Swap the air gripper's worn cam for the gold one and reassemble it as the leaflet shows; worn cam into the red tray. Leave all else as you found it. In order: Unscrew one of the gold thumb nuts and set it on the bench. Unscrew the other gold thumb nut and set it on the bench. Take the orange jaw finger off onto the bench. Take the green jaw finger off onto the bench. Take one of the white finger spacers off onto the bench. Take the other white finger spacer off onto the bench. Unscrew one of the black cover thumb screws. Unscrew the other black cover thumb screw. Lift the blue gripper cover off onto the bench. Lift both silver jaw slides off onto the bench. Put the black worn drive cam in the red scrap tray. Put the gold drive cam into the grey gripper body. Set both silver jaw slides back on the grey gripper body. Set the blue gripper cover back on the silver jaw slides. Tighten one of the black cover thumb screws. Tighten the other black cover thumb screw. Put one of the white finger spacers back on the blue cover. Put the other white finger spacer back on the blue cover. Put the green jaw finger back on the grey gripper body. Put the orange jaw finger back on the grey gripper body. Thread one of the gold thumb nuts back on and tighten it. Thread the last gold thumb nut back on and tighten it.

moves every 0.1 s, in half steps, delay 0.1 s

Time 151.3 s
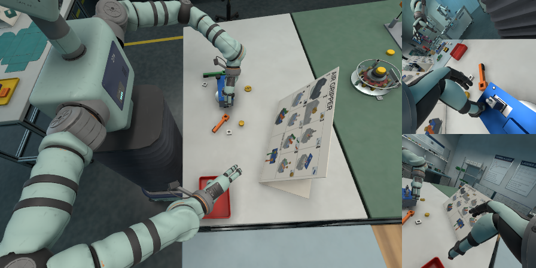C562 R497658290513585551587466535081t513490603i518589604m503590605e420585234 L507691388501600501517499599044t517491605i518435606m504435605e464632462

L509498481t497494500
L516498488t494494500
L521498495t493497500
L522498507t494500500
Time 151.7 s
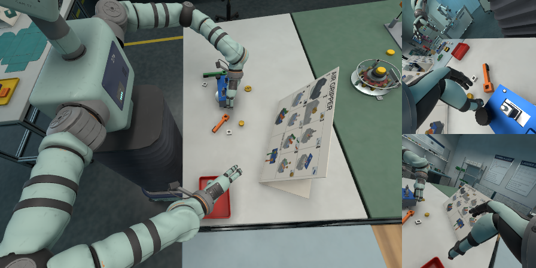C562 R497658290513585551587466535081t513490603i518589604m503590605e420585234 L510691383501600501517499599036t516484604i518435606m504435605e467632458

L516498516t496502500
L512498524t498503500
L502496528t500504500
L492496527t501504500
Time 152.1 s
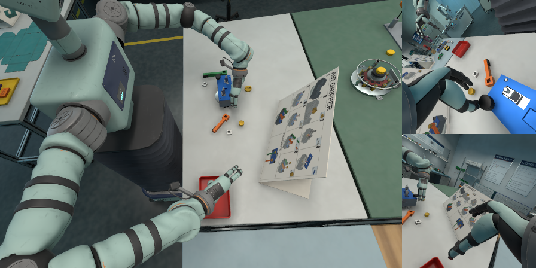C562 R497658290513585551587466535081t513490603i518589604m503590605e420585234 L514691387500600501517499599037t510484604i518435606m504435605e467632456

L485498520t502504500
L483498517t503502500
L488498521t503500500
L496500525t503499500
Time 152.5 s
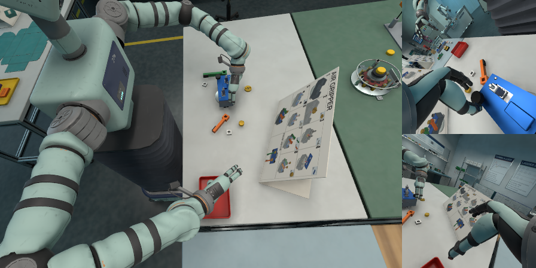C562 R497658290513585551587466535081t513490603i518589604m503590605e420585234 L511691391501600500517499599042t511489604i518435606m504435605e465632461

L500500517t501499500
hold
Lt500499500
hold
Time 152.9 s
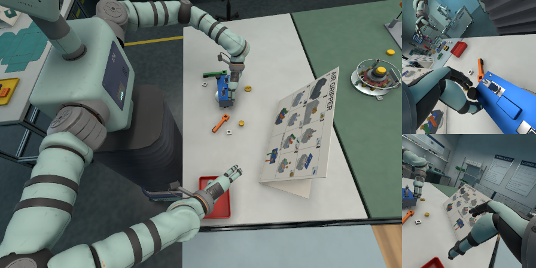C562 R497658290513585551587466535081t513490603i518589604m503590605e420585234 L511691394501600500517499599041t513488604i518435606m504435605e464632462

L497494502t500497500i500502500m500502500
L497476502t500493499i500505499
L495456503500502500500t500498500i500501500
L490442514500516500500
L483440532500534500500
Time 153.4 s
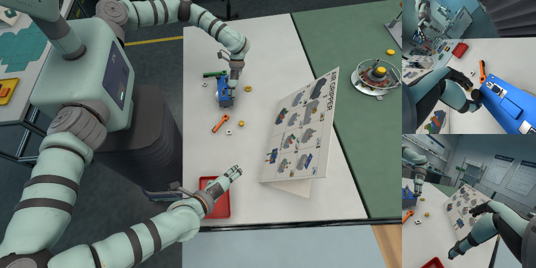C562 R497658290513585551587466535081t513490603i518589604m503590605e420585234 L511686394501600501518499598034t513484604i518438605m504436605e464630464

L472458554498558501500
L463478573501578502500
L459490581501584502500e503478505
L460494582501586502500
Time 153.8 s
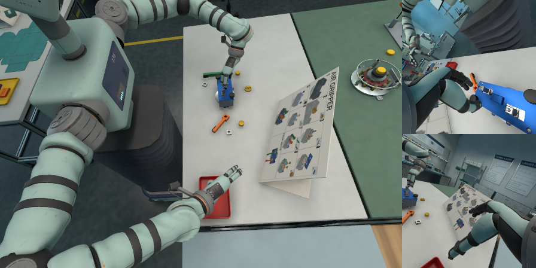C562 R497658290513585551587466535081t513490603i518589604m503590605e420585234 L506677405501600500556499583036t513485604i518436606m504437605e464624466

L462504578501584502500
L464520570501576502500
L475542545501548502500
L488560521501522502500
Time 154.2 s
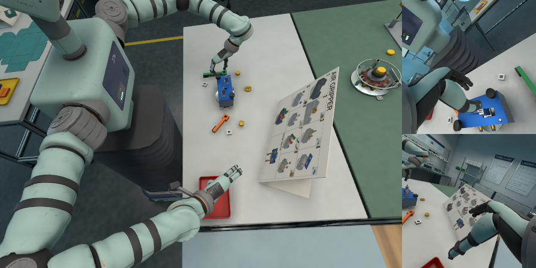C562 R497658290513585551587466535081t513490603i518589604m503590605e420585234 L498679422501600500594499535036t513485604i518436606m504437605e463622469

L496556508
L497542502
L497520502
hold
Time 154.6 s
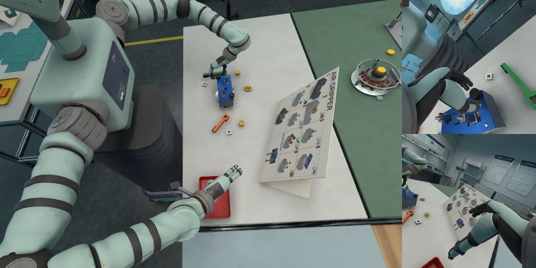C562 R497658290513585551587466535081t513490603i518589604m503590605e420585234 L497691424500600500597500526036t513485604i518436606m504437605e462629466

hold
L496498501t500498500i500504500m500503500
L494500499t500493500i500509500m500508500
Lt500489500i500511500m500511500
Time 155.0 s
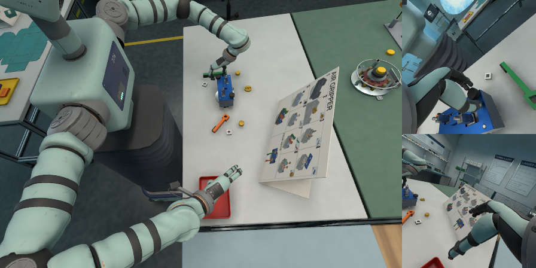C562 R497658290513585551587466535081t513490603i518589604m503590605e420585234 L496692424500600500597500526035t513485604i518437606m504437605e462629466

Lt500490500i500506500m500505500
Lt500501500m500502500
L498498501500498500500t501490497i500509497m500502499
L498498501500486500500t502477491i499517493m500507496
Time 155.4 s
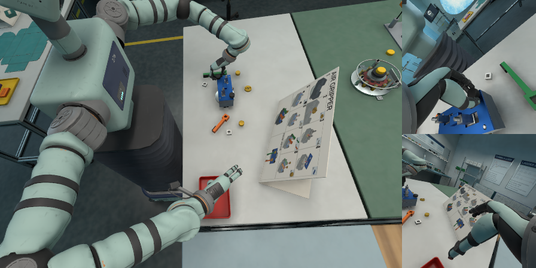C562 R497658290513585551587466535081t513490603i518589604m503590605e420585234 L496692424500600500597500526021t513478605i518445606m504445605e462629467

L498496501499472498500t504469486i499523490m500510495
L497496500499468498500
L497496500500468500500t504469486i500524490m501510497
L497496500500466500500
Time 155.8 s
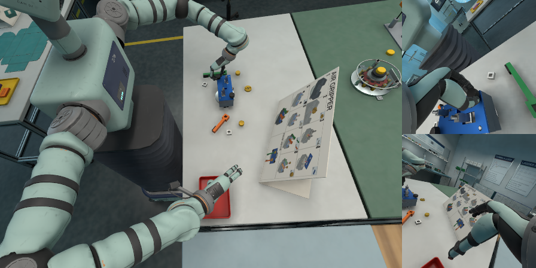C562 R497658291513585551587466535081t513490603i518589604m503590605e420585234 L496692424501600500591499542017t514476604i514446605m503448604e460630469

L497496500500466500500t502469486
L498496501500466500500t502471487i499521491m500508496
L498496501499466498500t502475490i498518493m500507497
L498496501499468498500t502478492i498516494m500506498
